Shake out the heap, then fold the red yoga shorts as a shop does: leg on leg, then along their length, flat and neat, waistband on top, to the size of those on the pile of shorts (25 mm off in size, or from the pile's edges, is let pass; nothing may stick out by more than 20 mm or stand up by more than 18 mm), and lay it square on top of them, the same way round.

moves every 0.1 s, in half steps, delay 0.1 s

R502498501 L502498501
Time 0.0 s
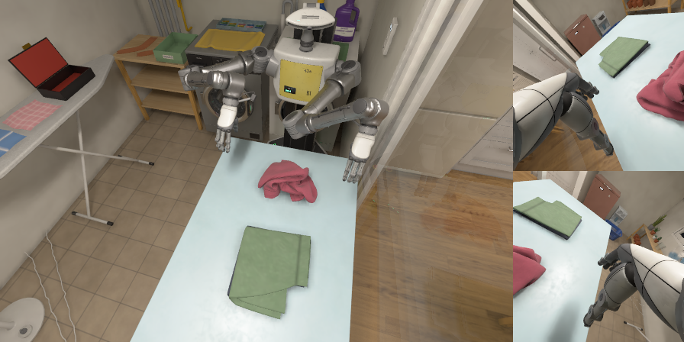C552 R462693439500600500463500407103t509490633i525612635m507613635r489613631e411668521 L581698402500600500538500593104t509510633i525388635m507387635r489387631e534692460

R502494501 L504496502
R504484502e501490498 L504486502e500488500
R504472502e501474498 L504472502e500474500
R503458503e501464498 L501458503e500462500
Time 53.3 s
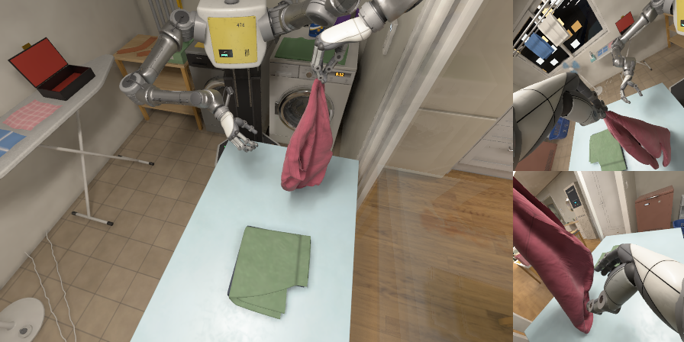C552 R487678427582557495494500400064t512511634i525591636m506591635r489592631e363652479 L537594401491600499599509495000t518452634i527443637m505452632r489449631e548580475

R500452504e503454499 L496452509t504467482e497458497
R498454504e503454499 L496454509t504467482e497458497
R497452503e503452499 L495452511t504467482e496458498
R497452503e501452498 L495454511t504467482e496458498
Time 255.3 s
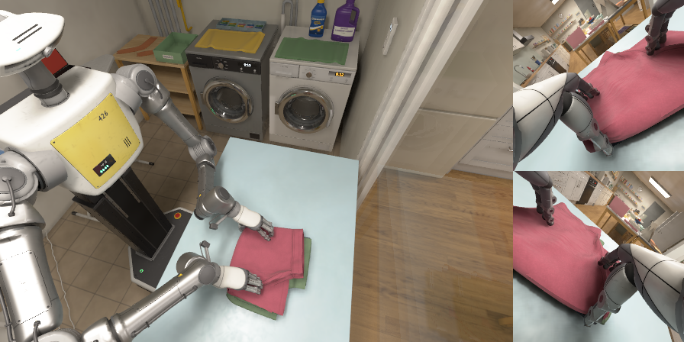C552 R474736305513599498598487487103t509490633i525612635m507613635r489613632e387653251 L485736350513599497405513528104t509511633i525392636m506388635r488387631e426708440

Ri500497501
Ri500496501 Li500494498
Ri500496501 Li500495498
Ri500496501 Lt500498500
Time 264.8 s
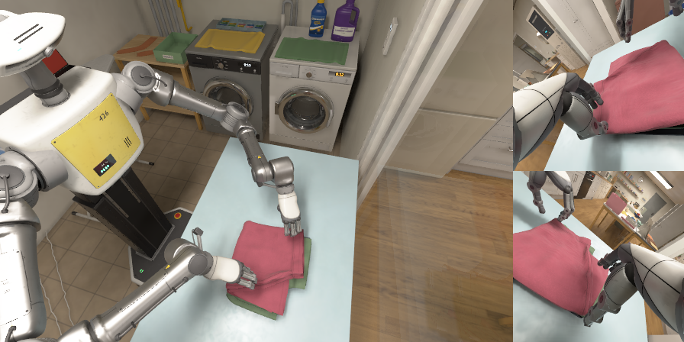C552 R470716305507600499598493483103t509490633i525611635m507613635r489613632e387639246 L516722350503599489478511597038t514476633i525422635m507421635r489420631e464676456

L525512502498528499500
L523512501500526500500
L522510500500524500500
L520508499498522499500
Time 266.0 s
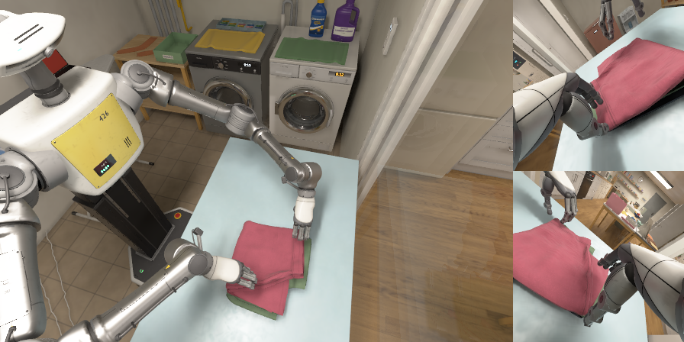C552 R470716305507600499598493483103t509490633i525611635m507613635r489613632e387639246 L526728350498599486514514598041t514478634i525421635m507421635r489420631e472666442

hold
hold
hold
L497496501
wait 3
L497506503
L497514503
L497520503
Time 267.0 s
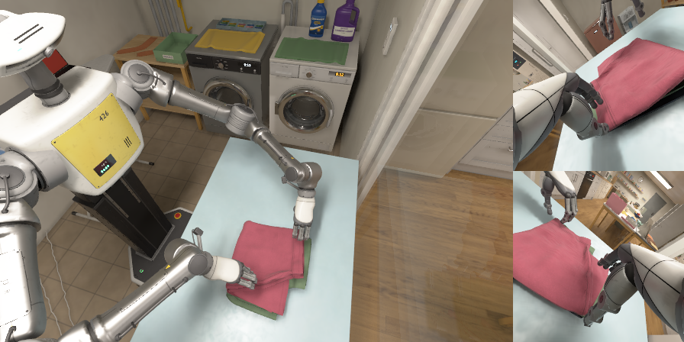C552 R470716305507600499598493483103t509490633i525611635m507613635r489613632e387639246 L526728350498599486514514598041t514478634i525421635m507421635r489420631e472667441

L497522501
L497524503
L497522503
L498520504
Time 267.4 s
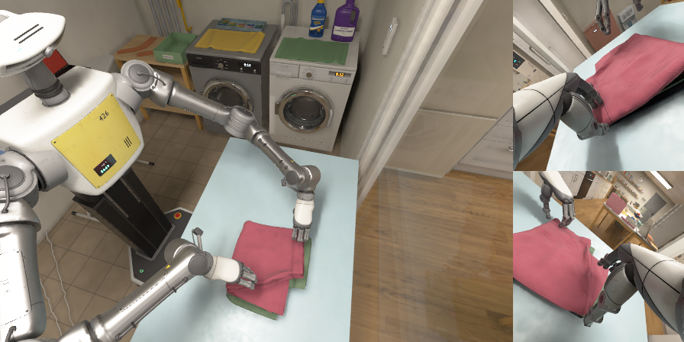C552 R470716305507600499598493483103t509490633i525611635m507613635r489613632e387639246 L526734350498599486514514598041t514478634i525421635m507421635r489420631e471668440

L497516503
L497510503
hold
Li500501501
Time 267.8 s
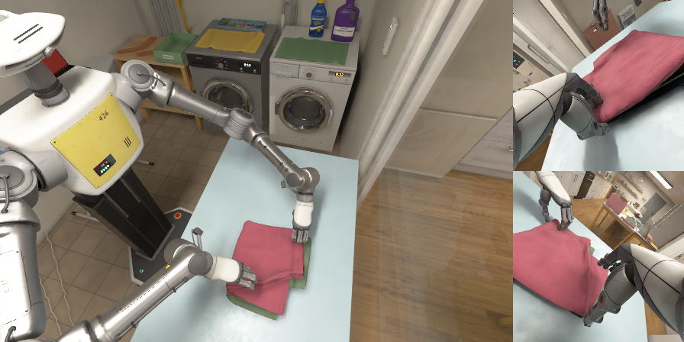C552 R469715305507600499598493483103t509490633i525611635m507613635r489613632e387639246 L526737350498599486514514598041t514478634i525420635m507421635r489420631e471669438

hold
Lt500498500m500501500r500502500
Lt501495500i500504500m500505500r500505500
Li500506500r500505500
Lt501496500i500506500m500505500r500505500
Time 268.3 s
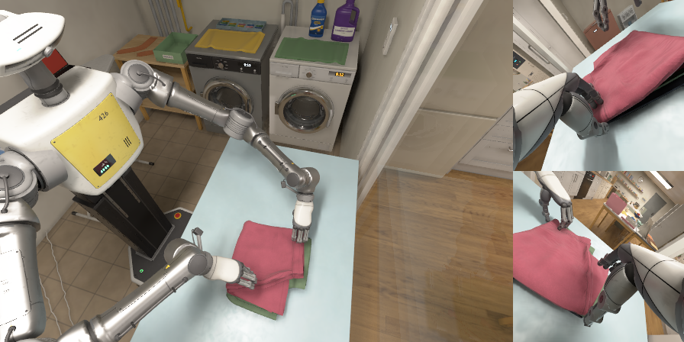C552 R469716305507600499598493483103t509490633i525611635m507613635r489613632e387639246 L526736350498599485514515598038t514476634i525421636m507422635r489422631e471670438

Lt501496500i500507499m500505500r500505500
Li500502499m500505500r500505500
Lt501496500m500506499r500505500
Lm500503499r500505500
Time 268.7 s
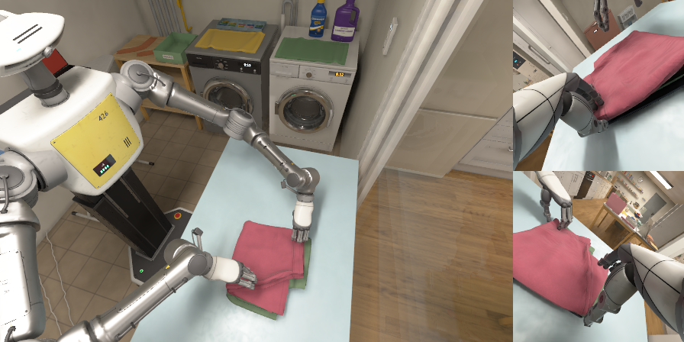C552 R469716305507600499598493483103t509490633i525611635m507613635r489613632e387639246 L526736350498599485514515598030t515471634i525424636m507426636r489429631e471670438

Lt501496500i499500500m500501499r500505500
Lr500505500
Lt501496500m500501500r500505500
R499498502 Lt501496500m499500500r500505500
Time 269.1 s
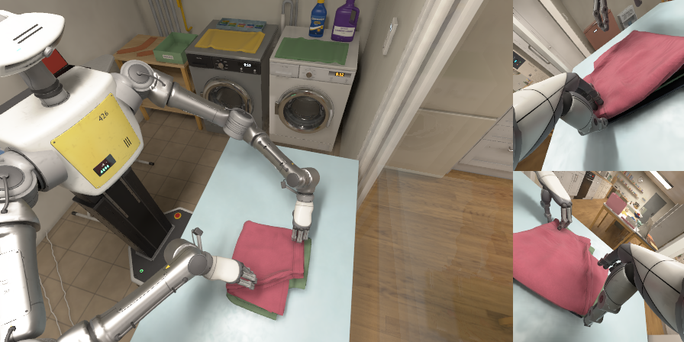C552 R469716305507600499598493483103t509490633i525611635m507613635r489613632e387639246 L526736350498599485514515598027t516468634i525423635m507425635r489436632e470670438

Lr500506500
Lt501496500i500501500r500506500
Lt501496500r500506500
Lt501496500m501500500r500506499
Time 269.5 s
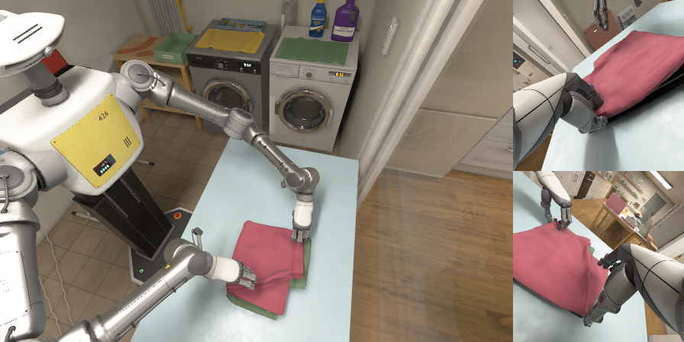C552 R469715305507600499598493483103t509490633i525611635m507613635r489613632e387639246 L526736350498599485514515598025t516464634i524422635m506424635r489442632e470670438

Lt501495500
Lt501495500i500501500
Lt501494500r500501500
Lt501494499i500501500
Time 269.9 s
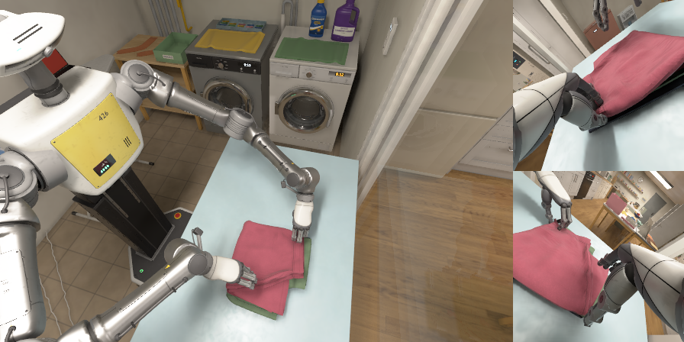C552 R470715305507600499598493483103t509490633i525611635m507613635r489613632e387639246 L526736350498599485514515598022t517461635i525422636m507424635r489448631e471670438

Lt501493499
Lt501494499
hold
Lt501495500
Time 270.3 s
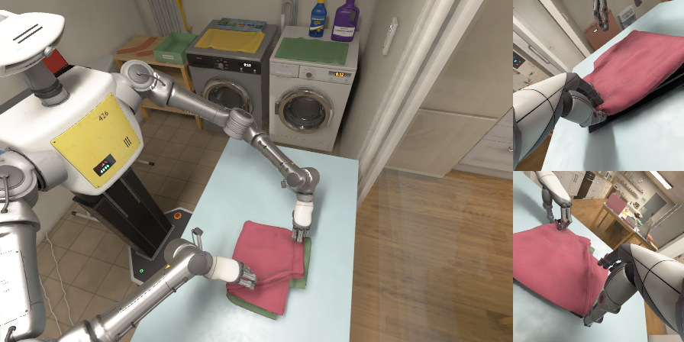C552 R469715305507600499598493483103t509490633i525611635m507613635r489613632e387639246 L526736350498599485514515598016t518455635i525421636m507424635r489448631e471670438

Lt501488495i499508498m500504499r500480500
Lt503475488i499516496m499508498
Lt504468481i498522494m499512496r500486500
Lt503474485
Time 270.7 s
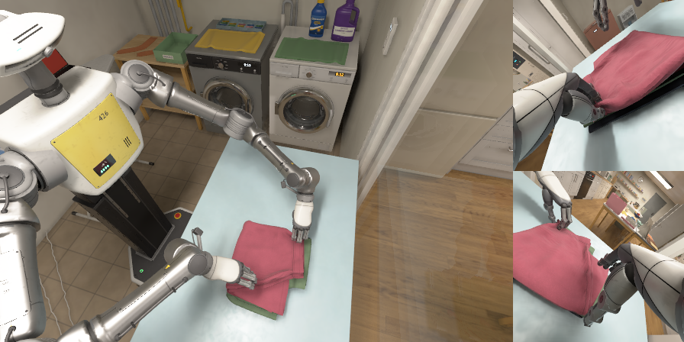C552 R469715305507600499598493483103t509490633i525611635m507613635r489613632e387639246 L526737350498599485514515598004t520445631i525424635m507425635r489433631e470670438

Lt502476486m500510497
Lt502476486
Lt502476486
Lt502476486
Lt502476485
Lt502476485
Lt502476485
Lt502476486
Lt502476486
Lt502476485
Lt502476485
Lt502476485
Lt502476485
Lt502476485
Lt502476485
Lt502476485
Lt502476485
Lt502476485
Lt502476485
Lt502476485
L498502504t502476485
L498498504t502476485
L498494504t502476485e506490496
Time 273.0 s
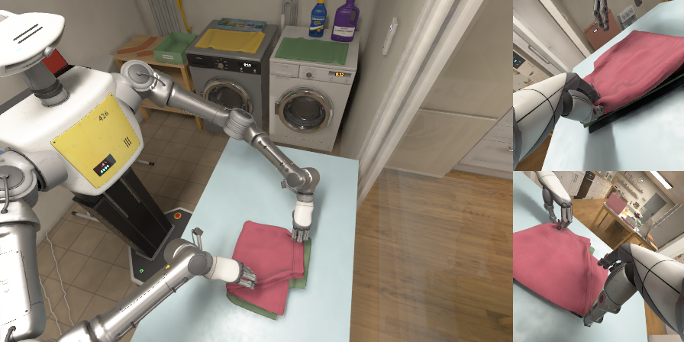C552 R469715305507600499598493483103t509490633i525611635m507613635r489613632e387639246 L526736350497599485514515598001t520443631i525424635m507426634r489430631e471670438

L499492502t502476485
L500490500t502476485
L503490497t502476485
L509490493t502476485
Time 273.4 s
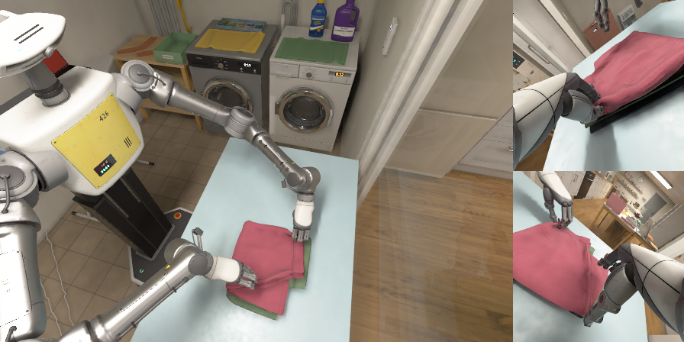C552 R470715305507600499598493483103t509490633i525611635m507613635r489613632e387639246 L527735350498599486514514598001t520443631i525425635m507426634r489430631e471668439

L513492490t502476485
L515494489t502476485
L515496489t502476485
L515496491501502498500t502476485
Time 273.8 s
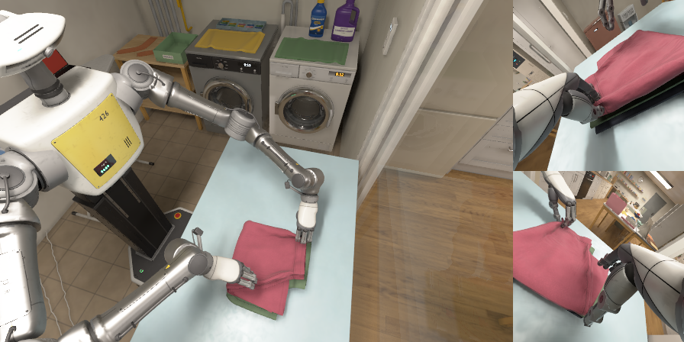C552 R470715305507600499598493483103t509490633i525611635m507613635r489613632e387639246 L530734348497599486514514598001t520443631i525425635m507426634r489430631e472666434

L511500494501504498500t502476485
L510500496500506500500t502476485
L509500495500506500500t502476485
L509498495500506500500t502476485
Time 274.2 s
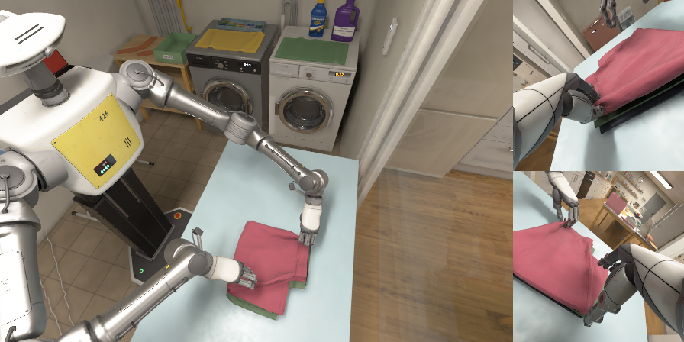C552 R470715305507600499598493483103t509490633i525611635m507613635r489613632e387639246 L533735346497599486518514597001t520443631i525425635m507426634r489430631e473663426

L503500499500506500500t502476485
Lt502476485
L495496502t502476485
Lt502476485
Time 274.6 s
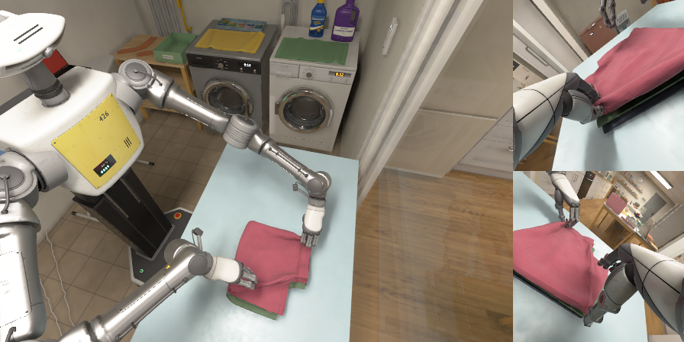C552 R470716305507600499598493483103t509490633i525611635m507613635r489613632e387639246 L535735345496599486521514597001t520443631i525425635m507426634r489430631e473659416

Lt502476485
Lt502476485
Lt502476485
Lt502478487i498518495r500499500
L494498504t499494496i499511498m500504499r500496500
Lt495521503i500501500m500496501r500491500
